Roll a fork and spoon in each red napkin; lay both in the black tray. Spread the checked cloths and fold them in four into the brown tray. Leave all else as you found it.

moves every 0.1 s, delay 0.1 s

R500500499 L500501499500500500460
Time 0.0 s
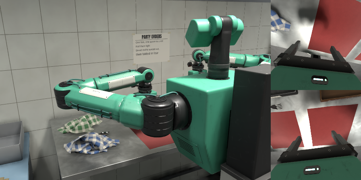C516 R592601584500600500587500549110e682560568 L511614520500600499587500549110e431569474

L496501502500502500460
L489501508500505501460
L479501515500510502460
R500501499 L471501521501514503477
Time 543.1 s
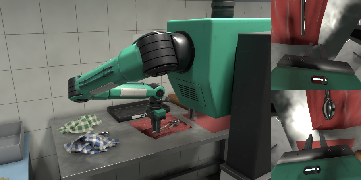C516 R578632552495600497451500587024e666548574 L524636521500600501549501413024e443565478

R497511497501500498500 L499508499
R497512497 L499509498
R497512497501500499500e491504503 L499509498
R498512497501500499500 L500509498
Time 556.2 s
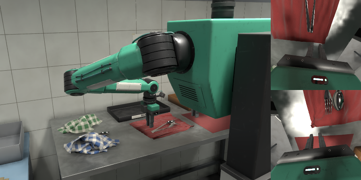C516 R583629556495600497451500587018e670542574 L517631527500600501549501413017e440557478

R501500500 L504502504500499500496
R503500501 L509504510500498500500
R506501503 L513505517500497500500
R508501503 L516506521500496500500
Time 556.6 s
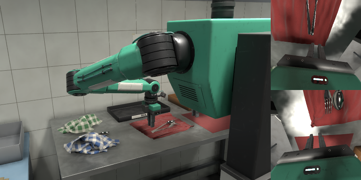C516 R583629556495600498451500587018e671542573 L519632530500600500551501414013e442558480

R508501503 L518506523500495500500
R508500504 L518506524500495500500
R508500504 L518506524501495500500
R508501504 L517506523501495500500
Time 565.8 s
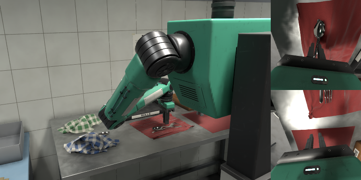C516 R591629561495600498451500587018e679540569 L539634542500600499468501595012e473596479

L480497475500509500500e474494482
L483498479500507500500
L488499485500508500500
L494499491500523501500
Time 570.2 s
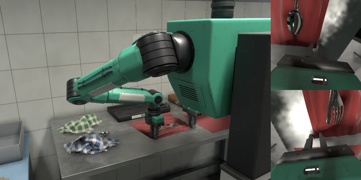C516 R577643550500600500451500587023e658552576 L522644518500600500549500413019e442566475

R500502499
hold
hold
R500502499500500500497 L500501499500500500497
hold
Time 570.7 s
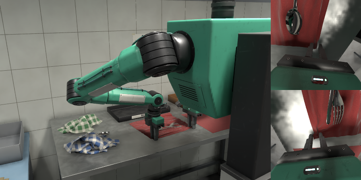C516 R577644550500600500451500587023e658553576 L522645518500600500549500413019e442566475

R500502498500500500497 L501501499500500500497
R501502498
R501502498500500499497 L500501499500500500497
hold
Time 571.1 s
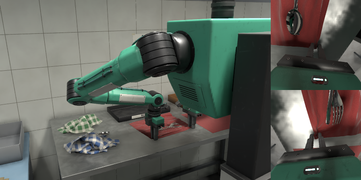C516 R577644550500600500451500587015e658553576 L522645518500600500549500413011e443567475

R500502499500500500497 L500501499500500500497
hold
R501502499500500500497 L501501500500500500497
hold
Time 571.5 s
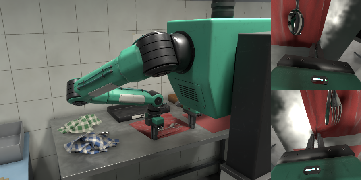C516 R577644550500600500451499587008e658553576 L522645518500600500549500413002e442567475

R501502498499500500497 L500501499
hold
hold
L500501499500500500508
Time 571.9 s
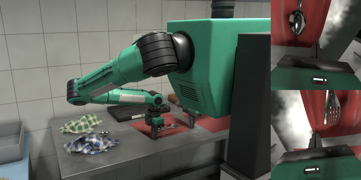C516 R577644550499600500451500587003e658553576 L522645518500600500549500413002e443567475

hold
R501502499500500499496
hold
hold
R500502499500500500508
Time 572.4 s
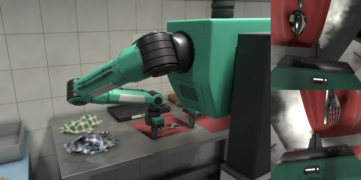C516 R577644550500600500451500587002e658553576 L522645518500600500549500413003e442567475

hold
R501502499500500500508
hold
hold
hold
hold
R500502499500500500507 L500501499500500500507
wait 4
R500499500498500499500 L500499501499500499500
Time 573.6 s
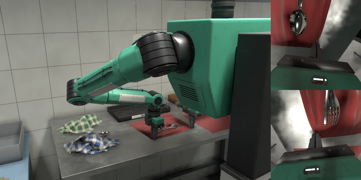C516 R577644550500600500451500587003e658553576 L522645518500600500549500413003e442566475

R500496501496500497500 L499496502497500498500
R498492503494500496500 L497492504494500496500
R497490505492500495500 L496490505492500495500
R497491506490500494500 L495491506490500495500
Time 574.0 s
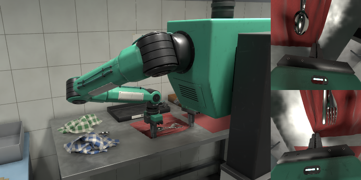C516 R577642552504600493451508587003e657551577 L521642519504600494549492413003e442565475

R497492506489500493500 L495493507490500495500
R496493507489500493500 L495494508489500494500
R495494508489500493500 L495494508488500493500
R495495508489500493500 L495495508488500493500
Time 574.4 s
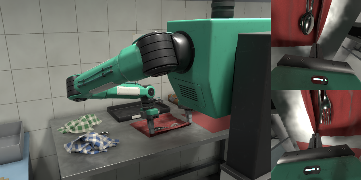C516 R575638554512597478452525584003e653549579 L519639522511597480548477415003e442563477

R495495508488500493500 L495496508489500493500
R495498508487500493500e480500504 L495498508488500493500
R495500508487500493500e478504503 L495500508487500493500
R495502508487500492500e478508501 L495502508486500493500
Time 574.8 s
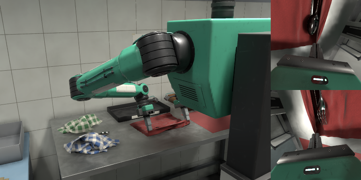C516 R573636558522589461456545578003e645550580 L517637526522590462544457422003e444564480

R495503507487500492500 L495503508486500492500
R495503508487500492500 L495503508486500492500
R495504507487499492500 L495504507487500492500
R496505507487499492500 L496506507487500492500
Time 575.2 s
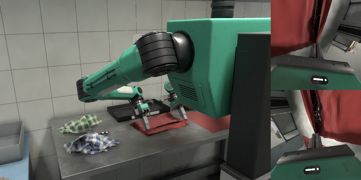C516 R571637563533575442463567565003e635554581 L514638531533575443537434435003e451567485

R496506506487500492500 L496507506487501493500
R497505504490500494500 L497505505489501495500
R498504503493500496500 L498504503492500496500
R499502501496500497500
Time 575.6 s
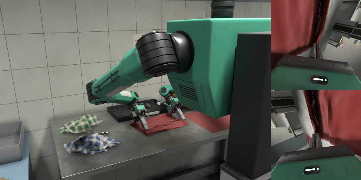C516 R569639565540560430470580552003e625560579 L513640533539560430530420448003e460571491

R500501499 L500501499499500499500
hold
hold
hold
hold
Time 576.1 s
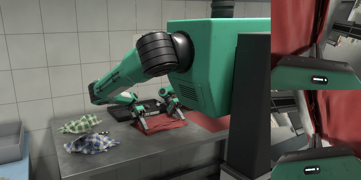C516 R569640565541557429472582550003e622562578 L513640534540558429528418450003e462573491

R500500499500500500510 L500500499500500500510
R501501499500500500509
hold
hold
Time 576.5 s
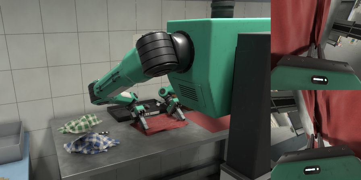C516 R569640565541557429472582550012e622562578 L513640534540558429528418450013e462572492

R500500499
hold
hold
L501501499
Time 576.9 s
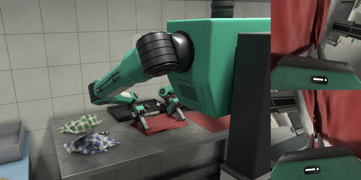C516 R569640565541557429472582550012e622562578 L513640534540558429528418450013e462572492

hold
hold
hold
hold
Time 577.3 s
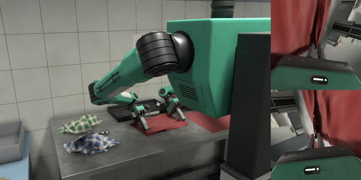C516 R569640565541557429472582550012e622562578 L513640534540558429528418450013e462573492

R498500504 L498500503e502495505
R495499508501500501500 L495499508
R492497513503500502500 L491497513503500502500
R490496515505500503500e492491503 L490496515506500503500
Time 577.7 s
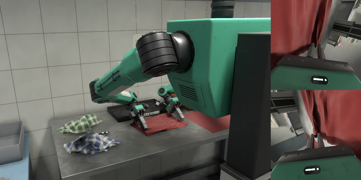C516 R568639568540558429471581551012e621561578 L511640536540558429529419449013e462571493

R490493516509500505500e500486505 L489493516509500505500
R490492516512500507500e507483506 L490492515512500507500
R492491515513500508500e512482506 L490491514514500508500
R491491515514500509500e512483506 L490491514514500508500
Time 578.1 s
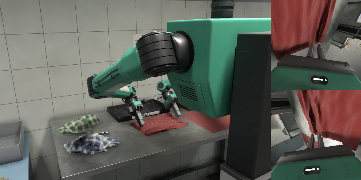C516 R563636576535571438465571561012e621556580 L507637543535571439535430438013e460566494

R491494515515500509500e512485505 L489494514514500508500
R491497515514500508500e508488504 L490497514514500508500
R491500515514500508500 L490499515514500508500
R491502515514500508500 L490501515514500508500
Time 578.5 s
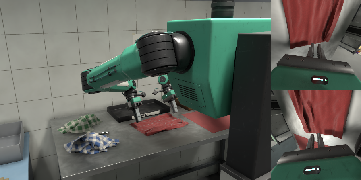C516 R559633583525586455457551574012e626549582 L502634550525586455542449425013e454560493

R491503515514501508500 L490502514514500508500
R491502515514500508500 L491502514515500508500
R491502515514500509500 L490502515515500508500
R491502515514500509500 L490502515514500508500e493491496
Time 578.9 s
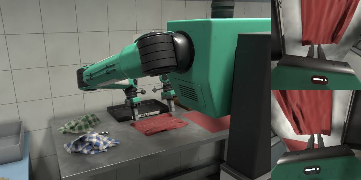C516 R555634590515596475453529583012e630547583 L498635557514596475547471416013e450556491

R491502515514500508500 L490502515514500508500e494491498
R491502515514500508500 L490501514514500508500
R493502512511500507500e504495501 L492501511511500506500
R495501508508500505500 L495500508508500504500
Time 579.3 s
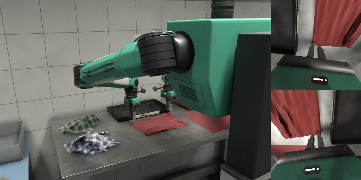C516 R552635597503600495451506587012e634545583 L493635563503600495549494413013e447553489

R497500504 L497501504
hold
hold
L501500499
hold
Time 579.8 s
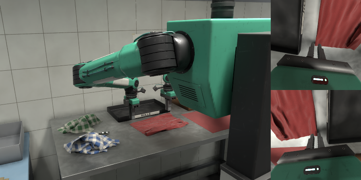C516 R550635598500600500450500587012e634544583 L492635565500600500549500413013e446553489

hold
R500504499500500500509 L500503499501500500506
R500507499 L500507498
R501511499 L500512497
R501513499 L500514497
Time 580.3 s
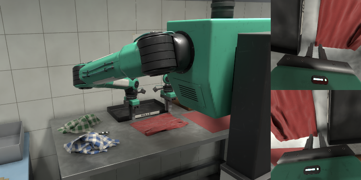C516 R550637598500600499450500587021e634545583 L492637565500600501549501413019e446553488

R501515499 L500515497
R500515499 L500515497
R501512499 L500512497
R501508499 L501509497
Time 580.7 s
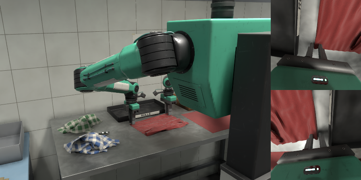C516 R551643598500600499450501587021e633548582 L492643564500600501549501413019e447557488

hold
R500502499 L501502499
hold
hold
R500502499500500500497 L500502499500499500497
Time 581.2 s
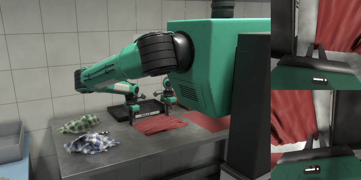C516 R551644598500600500450500587021e632549582 L492645564500600501549501413019e448558488

hold
R500502499500500500496 L500502500500500500497
hold
L500502500500500501497
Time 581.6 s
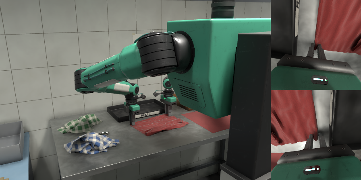C516 R551644598500600500450501587021e632549582 L492645564500600500549500413013e448558488

R500502499501500500497 L500502499
L500502499500500500497
R501502499500500501497
hold
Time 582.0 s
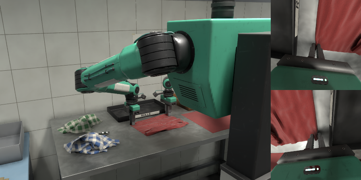C516 R551644598500600500450500587012e632549582 L492645564500600500549500413007e448558488

R501502499500500500497
hold
R500502500500500500497
hold
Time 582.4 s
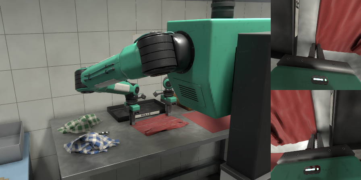C516 R551644598500600500450500587003e633549582 L492645564500600500549500413007e448558488

hold
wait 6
R501502499500500500497
hold
hold
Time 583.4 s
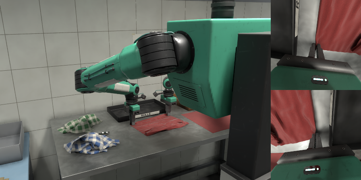C516 R551644598500600500450500587002e633549582 L492645564500600500549500413007e448558488

R501502499500500500507
hold
hold
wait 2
R502497498 L500497498
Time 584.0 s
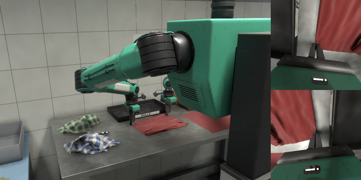C516 R551644598500600500450500587002e633549582 L492645564500600500549500413007e448558488

R504491496 L502490496
R506483494 L504482494e494488499
R508477492 L506477492e492484498
R508475490501500500500 L507476490502500501500
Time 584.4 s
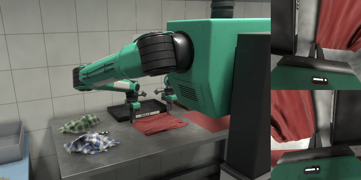C516 R552639596500600500450500587002e635547583 L493639562500600500549500413007e447555487

R508477488503500501500 L508477487503500501500
R508478486504500502500e515484501 L508478486503500502500
R509480485503500502500e516486500 L508480485503500502500
R510481485504500502500 L509481484504500502500
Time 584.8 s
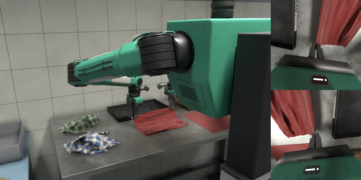C516 R556628591498600504450495587002e642541583 L497629557498600505549505413007e442550485

R510483483504500502500 L509482483504500503500
R510484482504500503500 L510485481504500503500
R512487480505500503500 L511488479505500503500
R513489479505500502500 L512489479505500502500
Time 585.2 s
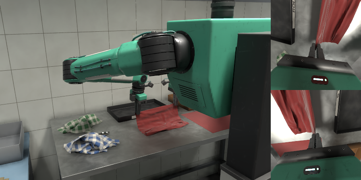C516 R560621584494599510451488586002e650537582 L501622550494599511549513414007e439546482

R512490479505500502500 L512489479504500502500
R512491479505500503500 L511490479505500503500
R513492479505500503500 L512492478505500503500e498496498
R513495478506500503500 L513496477506500504500e499499499
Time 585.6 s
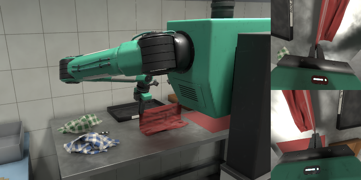C516 R565616575490598518452479585002e657536580 L506617541490598519548522415007e436545479

R513498478507500504500 L513499477506500504500e500501500
R514500478507500504500 L513500477507500504500
R513501478507500504500 L513501478507500504500
R513504478507500504500e507506496 L512504478506500504500
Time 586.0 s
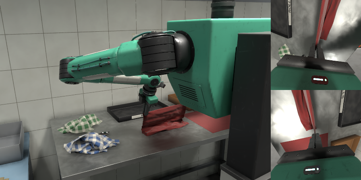C516 R570615566484595528453468582002e663537578 L511616531484594529546533418007e436545479

R513507478506500504500 L511507478506500504500
R512509479506500504500 L512509478506500504500
R512510479507500503500 L512510478506500504500
R512512480507500503500 L511512480507500504500
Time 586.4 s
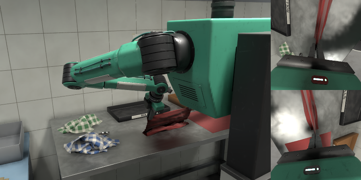C516 R575617557479591536455459579002e666541576 L516618523480591537544542421007e439551480

R511514481507501504500 L510514481507499504500
R511516482507501504500 L510516482506499504500
R510517483506500504500 L510517482506500504500e513519506
R508514486505500503500 L508514486505500503500
